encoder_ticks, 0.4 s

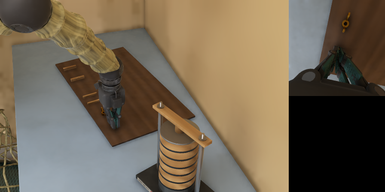R joints 121 30 32 116 -77 -43 -48, 646 -164 36, 0 1 -100, 91 42 0, 3. Torso joints 602. Base. Camera 693 -1276 942, 5 81 -58, 100 -6 0
3421,2384,2417,3364,1166,1556,1502,3,602,0,0,2048

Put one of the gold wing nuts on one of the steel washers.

3424,2386,2416,3366,1174,1553,1496,27,602,0,0,2048
